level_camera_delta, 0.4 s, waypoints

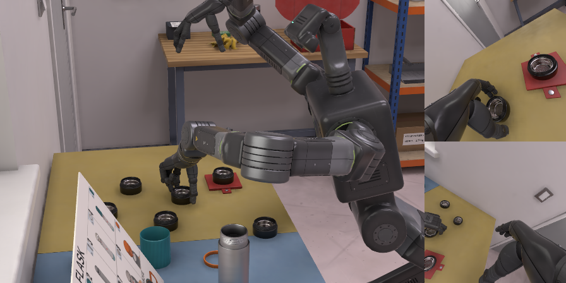R -34 448 1756, 0 100 0, -100 0 -1, 96, tips 15 -12 123, 21 106 124, 4 106 125, -13 107 122, -28 104 102. L -78 771 1535, 1 100 0, 57 0 -82, 73, tips 15 -3 125, 24 -90 126, 6 -90 126, -10 -40 66, -22 -39 58. Base. Camera 794, 0 38 93, 100 0 0

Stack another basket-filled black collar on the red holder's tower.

R501500501 L498503499500500501501t500499500i500500500m500500500r500500500l501500501 B500500500
